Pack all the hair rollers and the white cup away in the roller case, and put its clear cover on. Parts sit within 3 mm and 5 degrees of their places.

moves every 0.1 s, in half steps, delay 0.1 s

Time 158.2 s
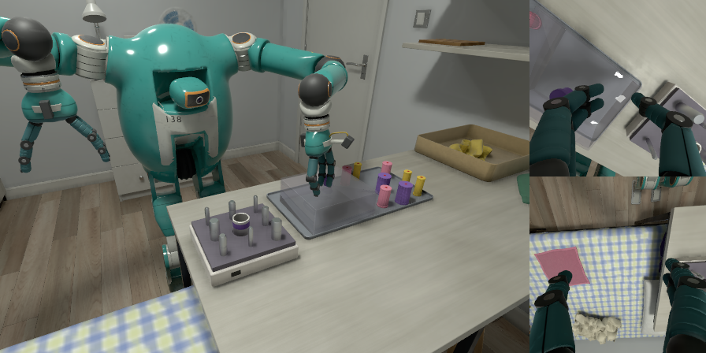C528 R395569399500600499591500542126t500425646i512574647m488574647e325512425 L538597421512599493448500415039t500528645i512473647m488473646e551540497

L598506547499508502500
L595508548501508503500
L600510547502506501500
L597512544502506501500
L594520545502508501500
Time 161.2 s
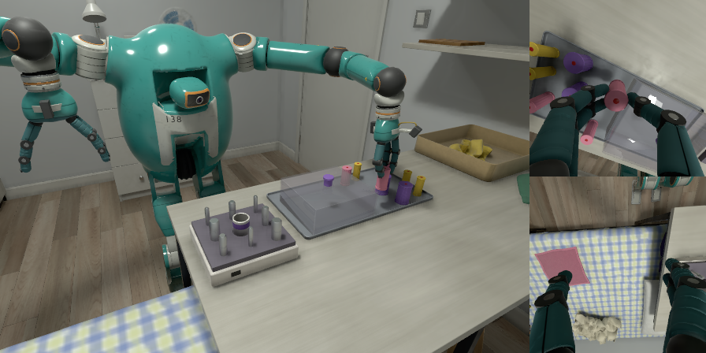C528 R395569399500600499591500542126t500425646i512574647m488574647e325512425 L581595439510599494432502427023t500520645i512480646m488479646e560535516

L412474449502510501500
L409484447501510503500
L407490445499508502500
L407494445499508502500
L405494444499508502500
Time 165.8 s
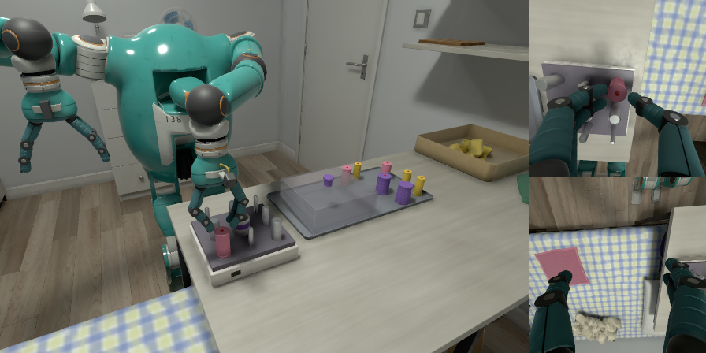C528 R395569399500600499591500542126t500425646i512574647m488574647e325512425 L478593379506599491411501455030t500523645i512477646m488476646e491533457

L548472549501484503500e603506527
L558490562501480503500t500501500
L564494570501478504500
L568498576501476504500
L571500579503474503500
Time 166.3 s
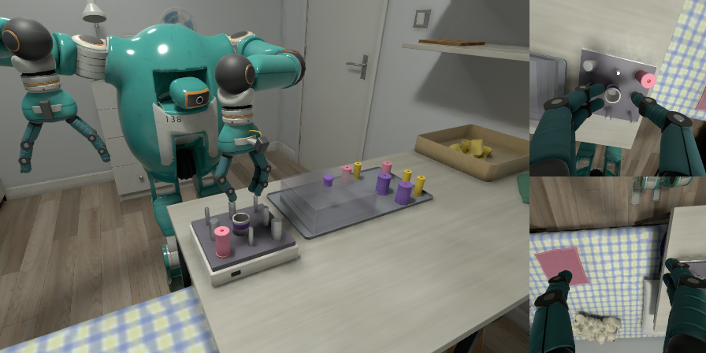C528 R395569399500600499591500542126t500425646i512574647m488574647e325512425 L491584393505600492419499441038t500528646i512473647m488473646e519533465

L571500579503474503500
L571500579503474503500
L569500579503474503500
L569500579503474503500
L572500577501474503500
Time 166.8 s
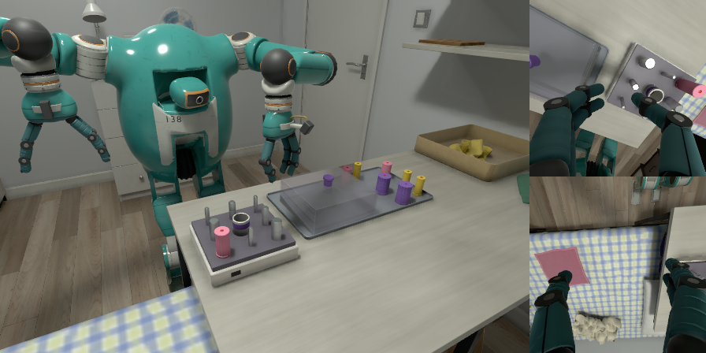C528 R395569399500600499591500542126t500425646i512574647m488574647e325512425 L511584415504600494437498423038t500528646i512473647m488473646e543535484

L570500577501476503500
L571500579503474503500
L571500579503474503500
L572500577501474503500
L570500577502474501500
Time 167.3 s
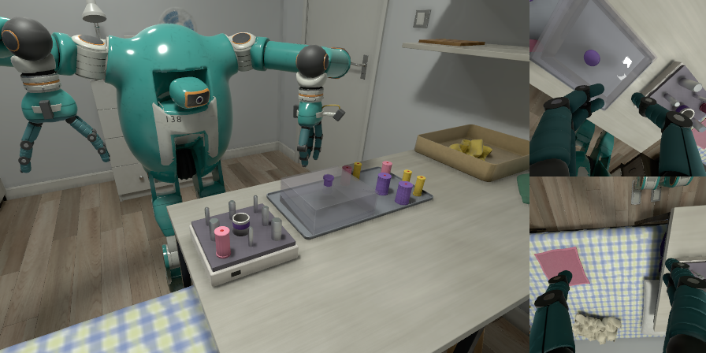C528 R395569399500600499591500542126t500425646i512574647m488574647e325512425 L531584436502600496458497409038t500528646i512473647m488473646e557534508

L572500577504474501500
L572500577503474503500
L572502577501474503500
L570506577502476501500
L568512576504476501500
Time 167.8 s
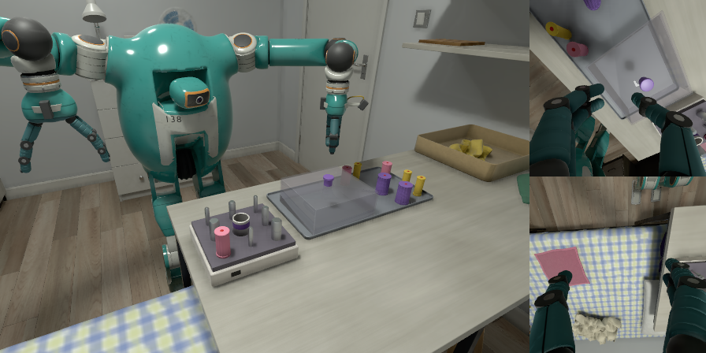C528 R395569399500600499591500542126t500425646i512574647m488574647e325512425 L551584458501600498482498402038t500528646i512473647m488473646e563529533

L565524573504476501500
L558540562502480501500
L542564543502486501500
L523574523500492500500
L509568510500496500500
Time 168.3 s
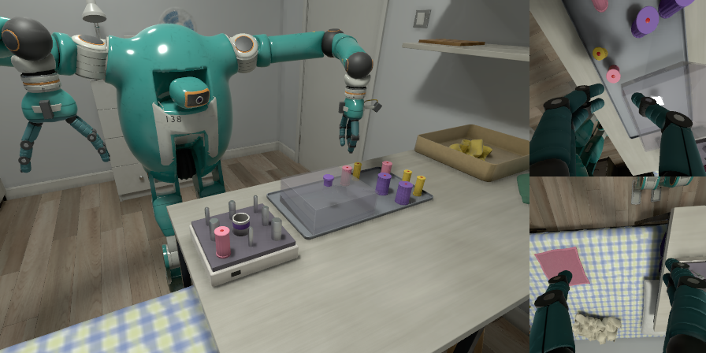C528 R395569399500600499591500542126t500425646i512574647m488574647e325512425 L567594476500600500502500400038t500528646i512473647m488473646e562524549

L501548503
L498522499
hold
hold
L502516501
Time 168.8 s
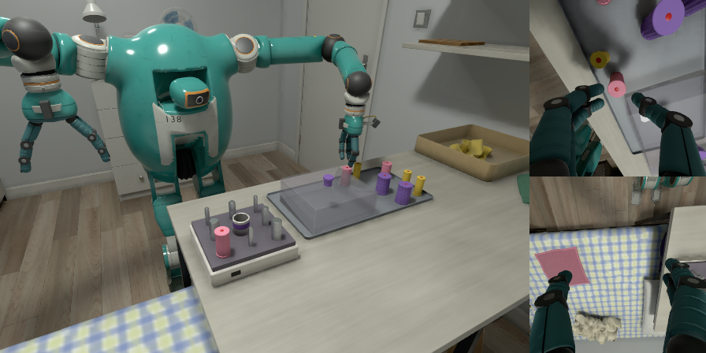C528 R395569399500600499591500542126t500425646i512574647m488574647e325512425 L568604477500600500504500400038t500528646i512473647m488473646e562528550

L503534499
L502540501
L502536501t500496500i500504500m500504500
L500522500t500495500i500505500
L500508500t500495500i500505500m500504500
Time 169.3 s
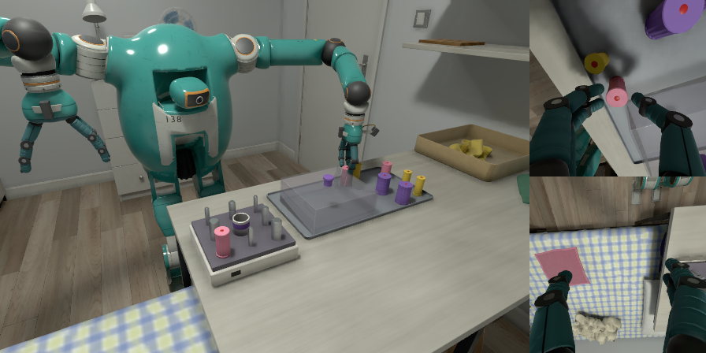C528 R395569399500600499591500542126t500425646i512574647m488574647e325512425 L568612477500600500503500400037t500528646i512474647m488474646e562532548

Lt500495500i500505500m500504500
Lt500495500i500505500m500504500
Lt500495500i500505500m500504500
Lt500499500i500501500m500501500
L500496500t500495498i500503499m500503499
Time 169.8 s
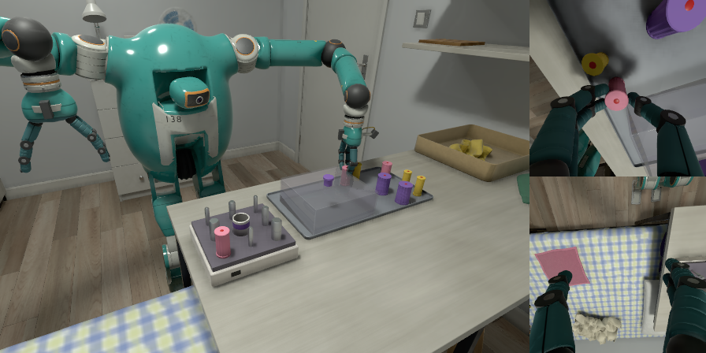C528 R395569399500600499591500542126t500425646i512574647m488574647e325512425 L568613477500600500503500400025t500521646i512480647m488479647e562532548

L500478500t500491496i500507497m500506498
L500452500t500488496i500509497m500508498
L498422499t500490496m500508497
L493404495t500489496i500509497m500509497
L472410479
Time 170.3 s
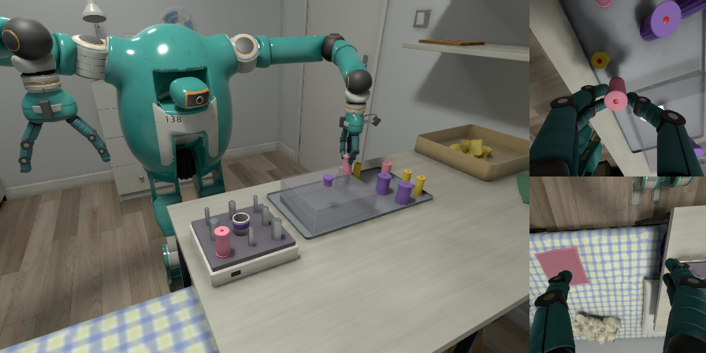C528 R395569399500600499591500542126t500425646i512574647m488574647e325512425 L568600477500600500504500400023t500520645i512480647m488479646e562527550

L448426462500502500500
L430452447
L418472438502502501500
L415488435
L413496434499502502500
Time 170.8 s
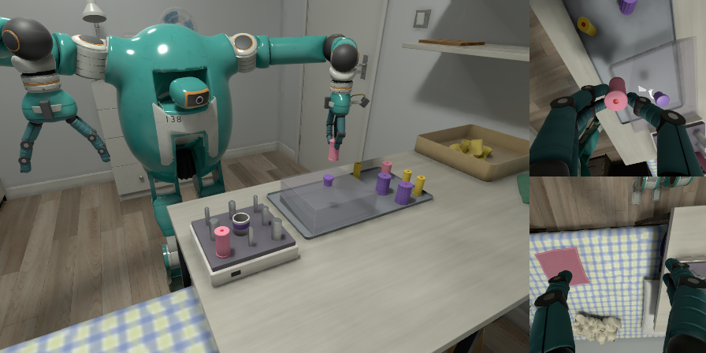C528 R395569399500600499591500542126t500425646i512574647m488574647e325512425 L551585464501600501502501400023t500520645i512480646m488479646e563527540

L413500434499504502500
L413502434e486522410
L413500434500502500500
L413500434
L413500434497502501500
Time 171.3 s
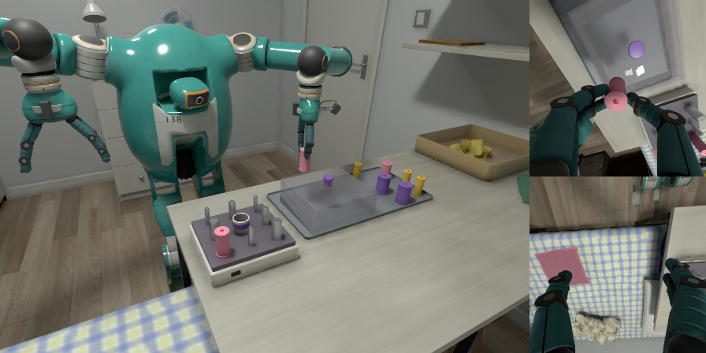C528 R395569399500600499591500542126t500425646i512574647m488574647e325512425 L527585446500600501499501400023t500520645i512480646m488479646e560535515

L411500433497504501500
L413500434
L413500434500502500500
L415502435500502500500
L415502437
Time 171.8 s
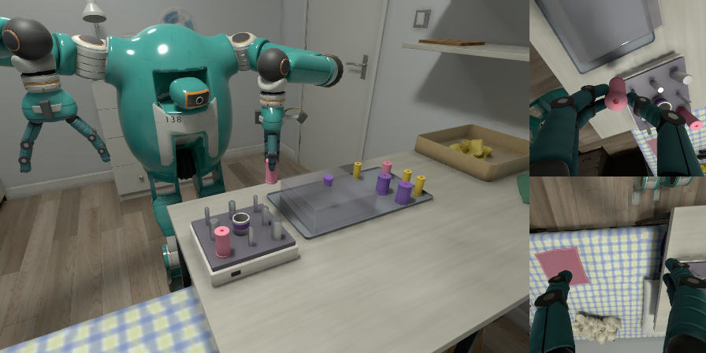C528 R395569399500600499591500542126t500425646i512574647m488574647e325512425 L502585428500600500497500400023t500520645i512480646m488479646e547538490

L416502437499504502500
L420504439
L435508451
L455510466
L476506483498502499500
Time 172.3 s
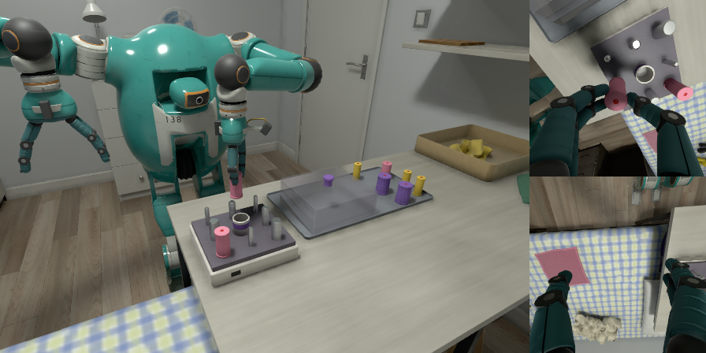C528 R395569399500600499591500542126t500425646i512574647m488574647e325512425 L482587412500600501495501400023t500520645i512480646m488479646e529538472

hold
hold
hold
hold
L500510500502498501500
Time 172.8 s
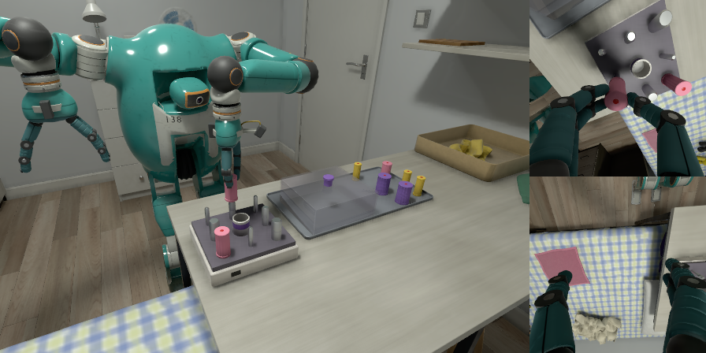C528 R395569399500600499591500542126t500425646i512574647m488574647e325512425 L480587411500600500494500400023t500520645i512480646m488479646e526538470

L501520498506498500500
L501526498
L500530500
L502542501
L502548501
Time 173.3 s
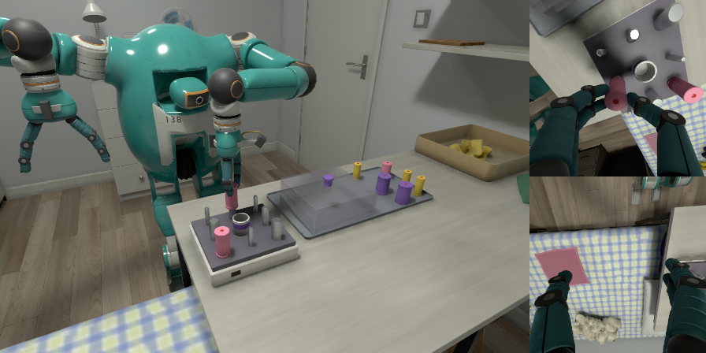C528 R395569399500600499591500542126t500425646i512574647m488574647e325512425 L480594411500600503495503400023t500520645i512480646m488479646e524541469

L500542500
L500530500
L500514500
hold
hold
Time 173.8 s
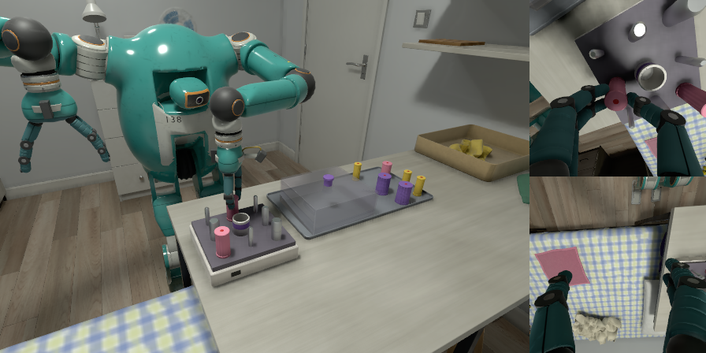C528 R395569399500600499591500542126t500425646i512574647m488574647e325512425 L480602411500600503495503400023t500520645i512480646m488480646e524545470

Lt500493498i500507498m500506498
L500500500t500498499i500502499m500502499
L500498500t500501500i500499500m500499500
L500494500t500502500i500498500m500498500
L500478500t500503500i500497500m500497500
L500456500t500500499i500499500m500499500
L509432503t500505500i500495500m500495500
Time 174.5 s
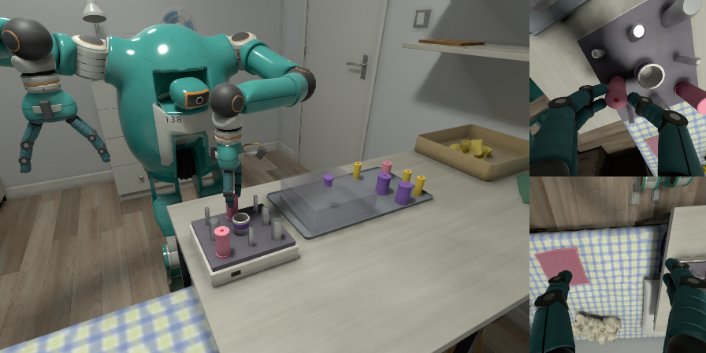C528 R395569399500600499591500542126t500425646i512574647m488574647e325512425 L480599411500600503495503400029t500523645i512478646m488477646e524544470

L524420511t500509500i500491500m500492500
L554440526
L584472539500502500500t500506500
L597492544
L601496545
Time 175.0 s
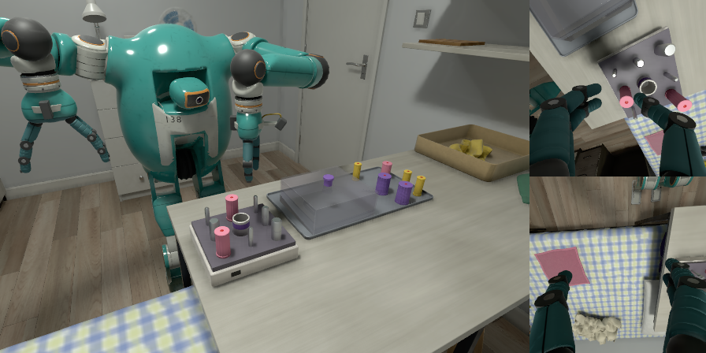C528 R395569399500600500591500542126t500425646i512574647m488574647e325512425 L494584417500600502494502400046t500532645i512469647m488469646e534537476

L598500547
L598500547
L597500544
L597500544498500499500
L598500547
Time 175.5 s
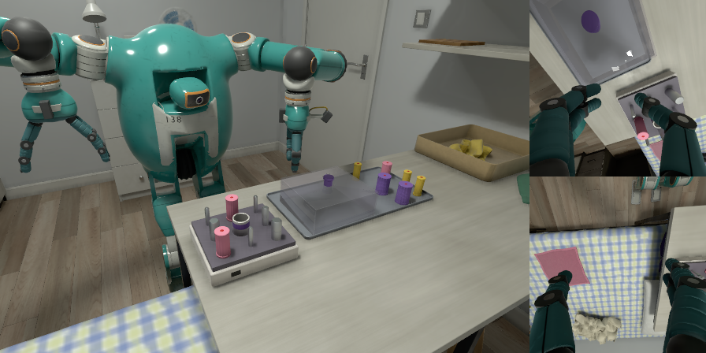C528 R395569399500600499591500542126t500425646i512574647m488574647e325512425 L522584430500600502494502400047t500533645i512469647m488469646e551535495

L598500547
L597500544
L599500545
L599500545
L597500544
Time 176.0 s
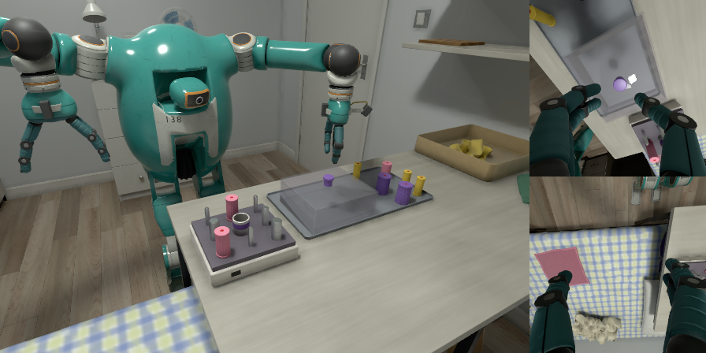C528 R395569399500600499591500542126t500425646i512574647m488574647e325512425 L549584443500600501494501400047t500533645i512469647m488469646e559533514

L596500546499502497500
L598500547
L599502545
L595508543
L591520542
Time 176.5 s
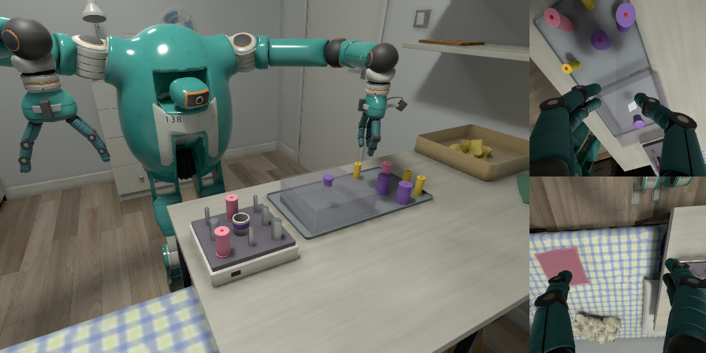C528 R395569399500600499591500542126t500425646i512574647m488574647e325512425 L576585455500600501493501400047t500533645i512469647m488469646e562530527

L586534540
L564556530
L539574516498500499500
L519572507
L506554502
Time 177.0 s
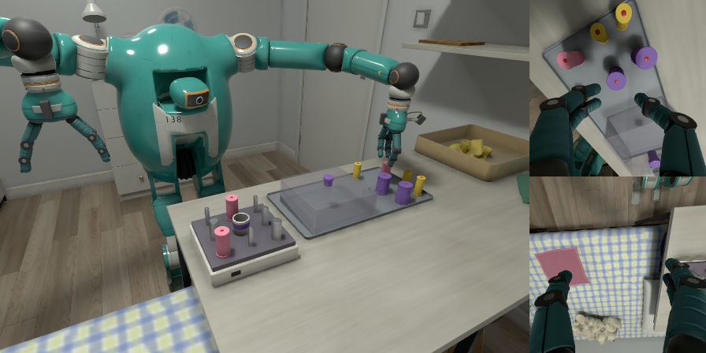C528 R395569399500600499591500542126t500425646i512574647m488574647e325512425 L594599463500600500493500400047t500533645i512469647m488469646e563534531

L498530499
hold
L500500500
hold
L500502500
L502518501
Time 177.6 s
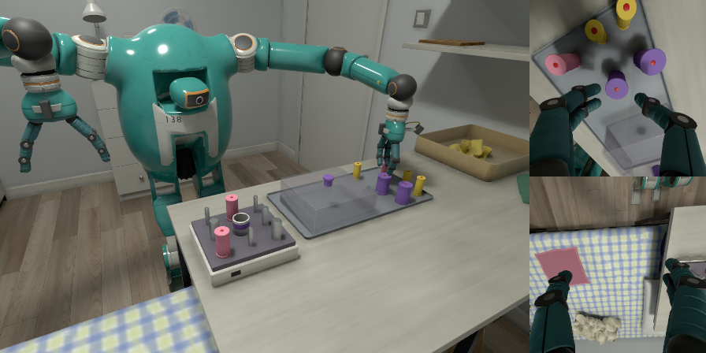C528 R395569399500600499591500542126t500425646i512574647m488574647e325512425 L594604463500600500493500400047t500533645i512469647m488469646e562537531

L502534501
L500540500
L501536498t500496500i500504500m500504500
L500524500i500505500
Lt500496500i500505500m500505500
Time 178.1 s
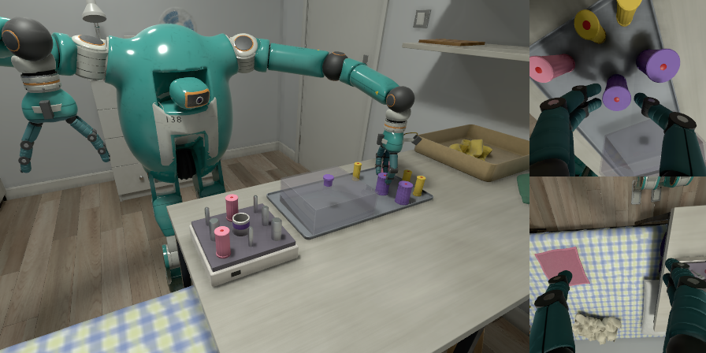C528 R395569399500600499591500542126t500425646i512574647m488574647e325512425 L594613463500600500493500400044t500531645i512470647m488470646e562541530

Lt500496500i500505500m500504500
L500500500t500496500i500505500m500504500
Lt500496500i500505500m500504500
Lt500501500i500500499m500504500
L500496500t500497499i500503499m500502499
L500480500t500492498i500506499m500504499
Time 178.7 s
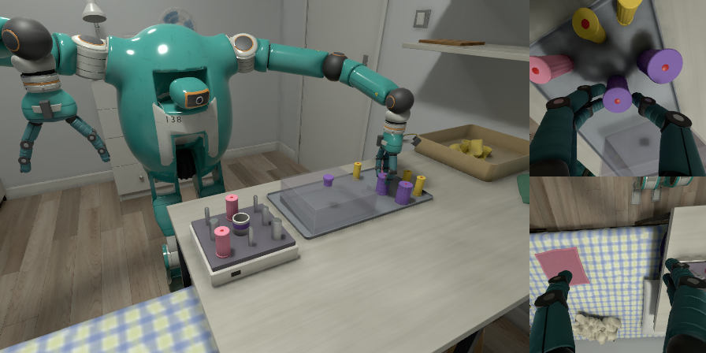C528 R395569399500600499591500542126t500425646i512574647m488574647e325512425 L594613463500600500493500400035t500528645i512475646m488476647e562541530

L497456497t500489497i500507498m500505498
L488428491t500492498i500505499m500504499
L475412487i500506498m500505499
L458412476502502501500t500492498i500507498m500506499
L442424466t500491497i500508498m500507498
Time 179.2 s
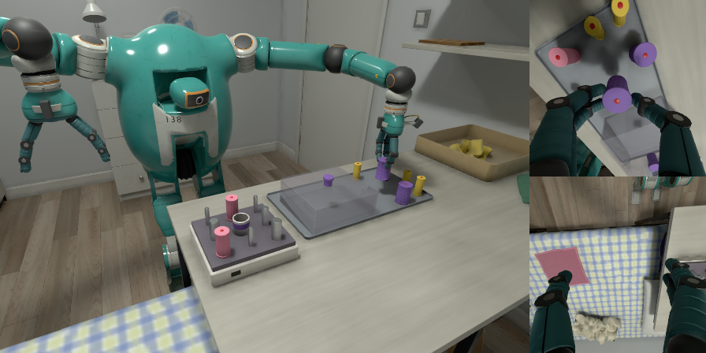C528 R395569399500600499591500542126t500425646i512574647m488574647e325512425 L590597461501600500493500400033t500526645i512476646m488476646e563535531

L429442457500504500500t500490497
L421458454t500489497i500509498m500508498
L414472449499504502500
L411484446
L409494447502504501500
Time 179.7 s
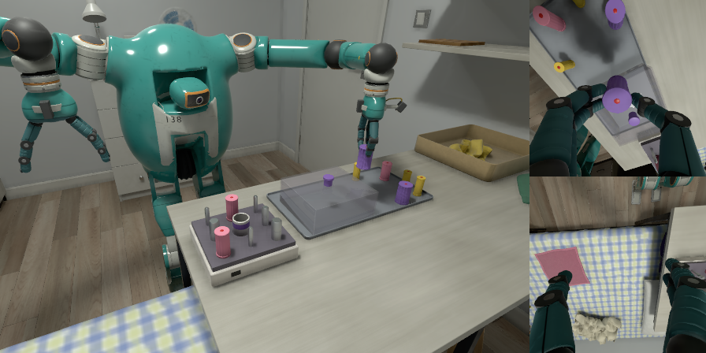C528 R395569399500600499591500542126t500425646i512574647m488574647e325512425 L569584448500600500490500401032t500525645i512476646m488476646e562531524

L410500448500504500500
L411500446499504502500
L411500446499504502500
L409500445
L409502447500504500500
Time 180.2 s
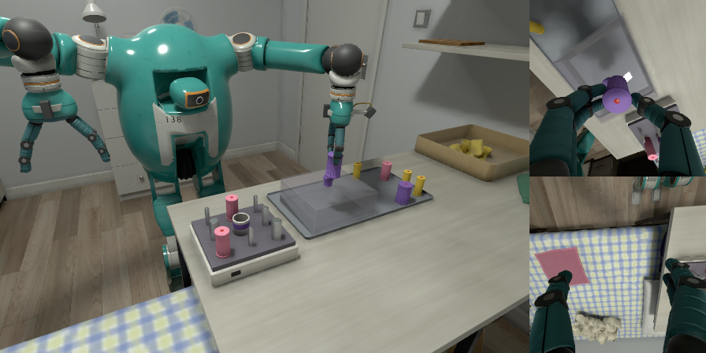C528 R395569399500600499591500542126t500425646i512574647m488574647e325512425 L544583434500600500486500401032t500525645i512476646m488476646e558534509

L410500448500504500500
L411500446499504502500
L411500446499504502500
L410500448500504500500
L410500448500504500500
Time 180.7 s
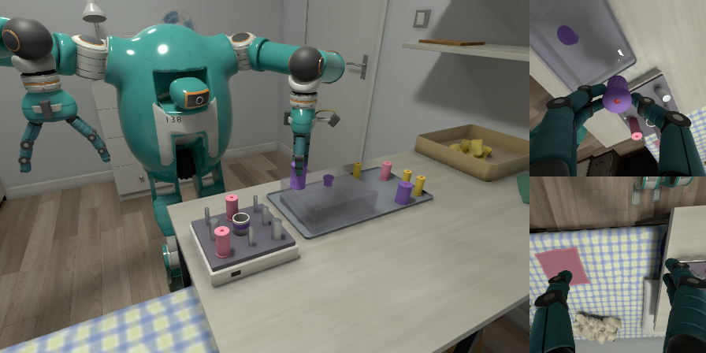C528 R395569399500600499591500542126t500425646i512574647m488574647e325512425 L519584419500600500483500402032t500525645i512476646m488476646e547536490

L409500445
L411500446500504500500
L410500448
L410502448498504499500
L414504449498504499500
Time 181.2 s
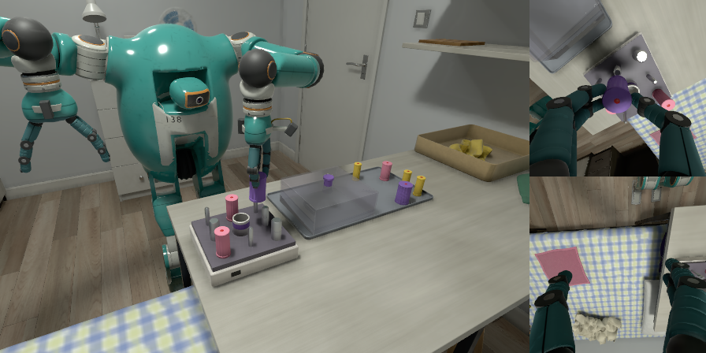C528 R395569399500600499591500542126t500425646i512574647m488574647e325512425 L494584404500600501479501402032t500525645i512476646m488476646e529535472

L414506449499504502500
L418510451
L435516461498502499500
L458518476498502499500
L481512489
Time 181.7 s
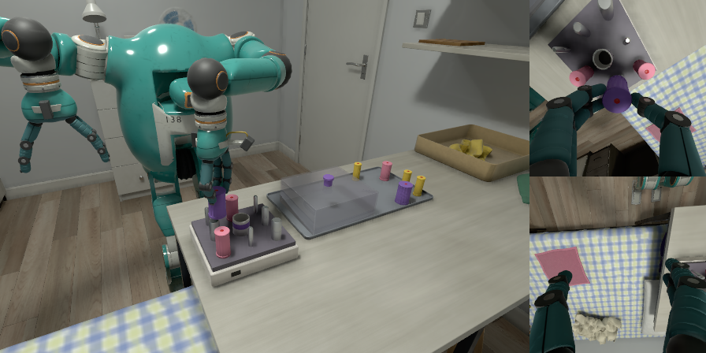C528 R394569399500600499591500542126t500425646i512574647m488574647e325512425 L473587392500600500477500403032t500525645i512476646m488476646e507533460

hold
hold
hold
L501508498501500498500
L501518498502500494500
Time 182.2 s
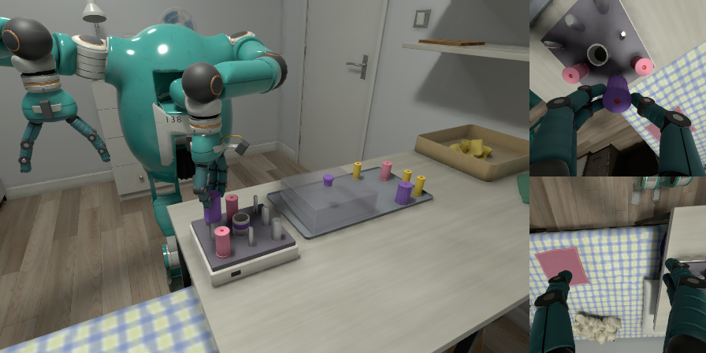C528 R395569399500600499591500542126t500425646i512574647m488574647e325512425 L472588391500600500476500403032t500525645i512476646m488476646e504534459

L501526498
L498532499
L500540500
L502546501
L500540500
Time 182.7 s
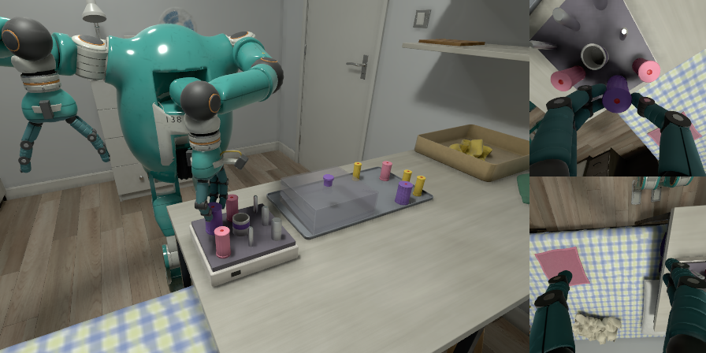C528 R395569399500600499591500542126t500425646i512574647m488574647e325512425 L472597391503600501476501403032t500525645i512476646m488476646e501537459

L500526500
L500514500
hold
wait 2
L500500500t500495499i500504499m500504499
Lt500501500i500501500m500501500
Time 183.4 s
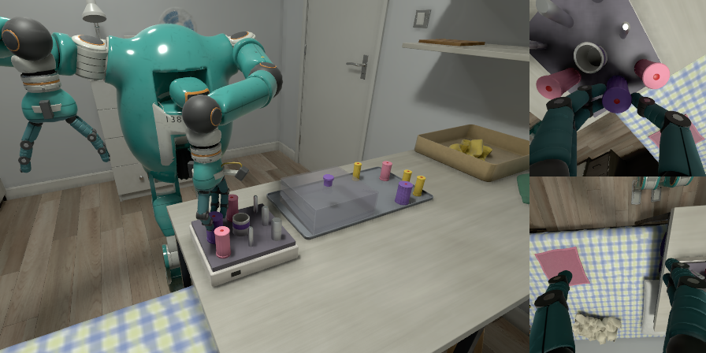C528 R395569399500600499591500542126t500425646i512574647m488574647e325512425 L472602391503600501476501403033t500526645i512476647m488476646e501540459

L500498500t500501500i500498500m500498500
L500494500t500502500i500497500m500497500
L500478500t500503500i500496500m500496500
L501456503t500501500i500501500m500500501
L513436511t500495499i500505499m500504499
L529430526t500490498i500508498m500508498
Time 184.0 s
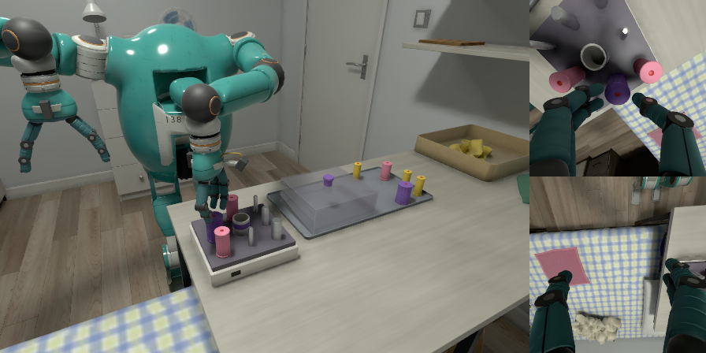C528 R395569399500600499591500542126t500425646i512574647m488574647e325512425 L472595392503600501476501403039t500529645i512473647m488473647e502538459

L553450547t500500501i500501500m500501500e583492530
L575478564t500498500i500502500m500503500e602512546
L585494571t500502501i500498501m500498501
L582498573m500500501
L582500573500500500500
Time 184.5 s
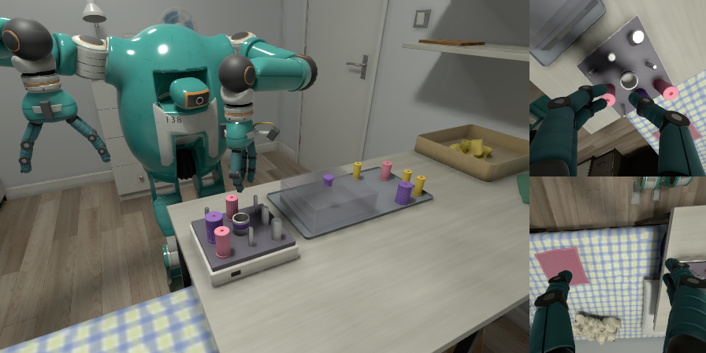C528 R395569399500600499591500542126t500425646i512574647m488574647e325513425 L490586407503600500477501403030t500524645i512477646m488477646e525536468

L580500572
L582500573
L583502571
L583500571
L582500573
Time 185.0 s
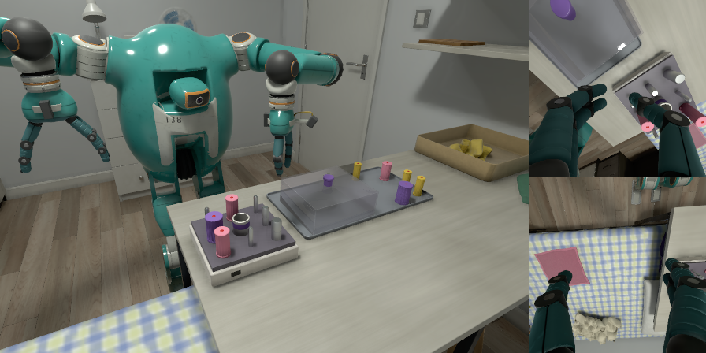C528 R395569399500600499591500542126t500425646i512574647m488574647e325512425 L513586427502600500477500403031t500524645i512477646m488477647e547537489

L582500573
L580500572501500503500
L583500571
L583500571
L580500572
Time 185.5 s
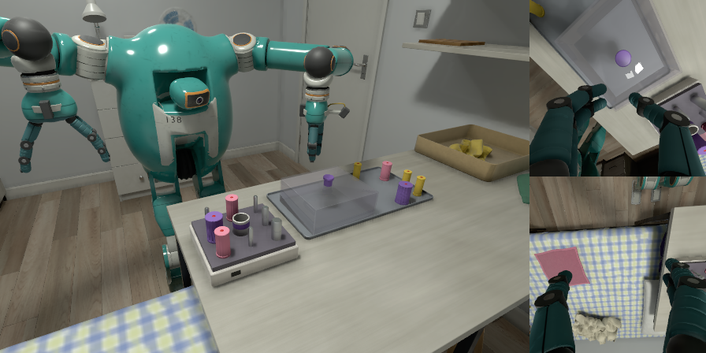C528 R395569399500600499591500542126t500425646i512574647m488574647e325512425 L536586447501600500477500403031t500524645i512477646m488477647e560534515

L580500572
L583500571
L581500570
L583502571
L581506570
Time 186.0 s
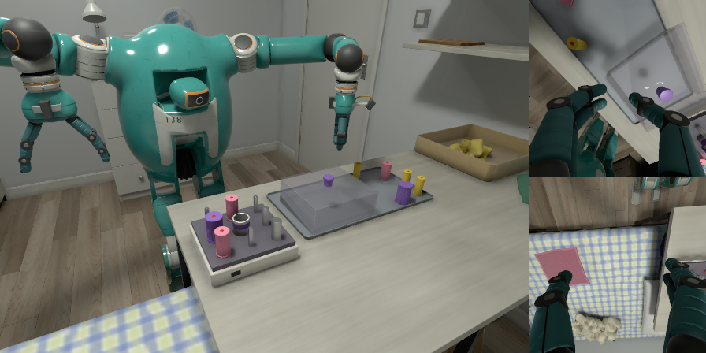C528 R395569399500600499591500542126t500425646i512574647m488574647e325512425 L559586467501600500477500403031t500524645i512477646m488477647e563527539

L579514569
L574526565
L558550551
L541570534
L522568516500502500500
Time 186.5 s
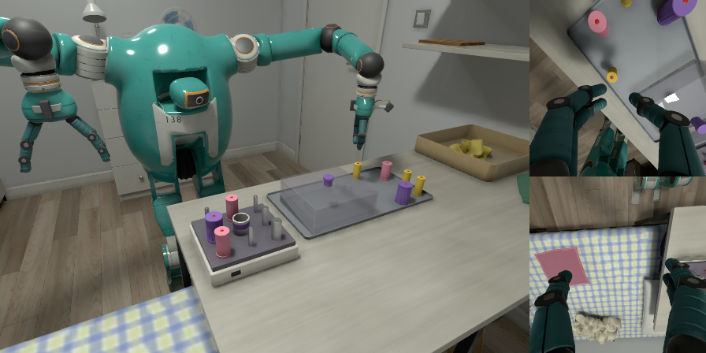C528 R395569399500600499591500542126t500425646i512574647m488574647e325512425 L578595483500600500477500403031t500524645i512477646m488477647e561520554

L507554505
L500530500
L498510499
hold
hold
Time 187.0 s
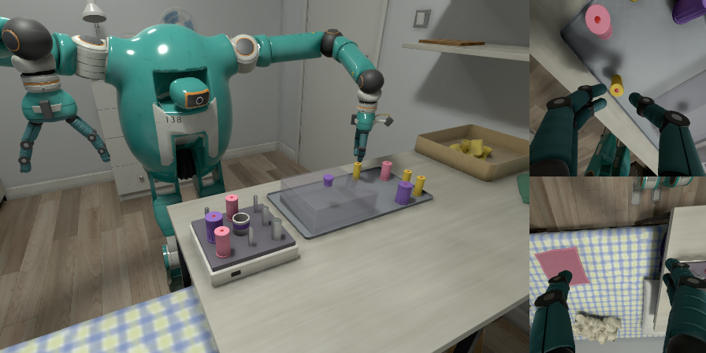C528 R395569399500600499591500542126t500425646i512574647m488574647e325512425 L579604485500600500476500403031t500524645i512477646m488477647e561524554

L498518499
L497536501
L499542502
L500536500t500497500i500504500m500505499
L500522500t500496500i500505500m500506499
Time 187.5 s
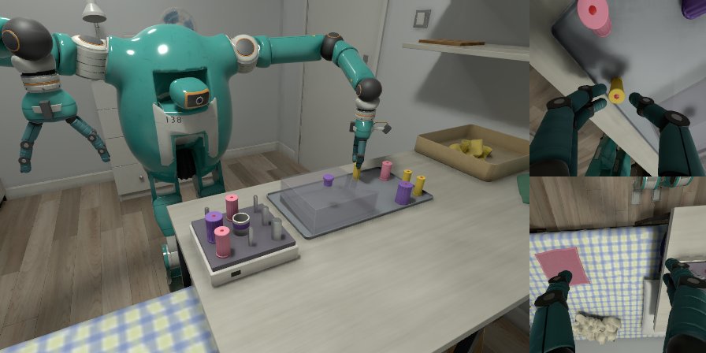C528 R395569399500600499591500542126t500425646i512574647m488574647e325512425 L579611485500600500476500403031t500524645i512477646m488477647e561527553

L500508500t500496500m500506500
Lt500496500i500505500m500505500
Lt500496500i500505500m500504500
Lt500496500i500505500m500505500
Lt500501500i500505500m500501500
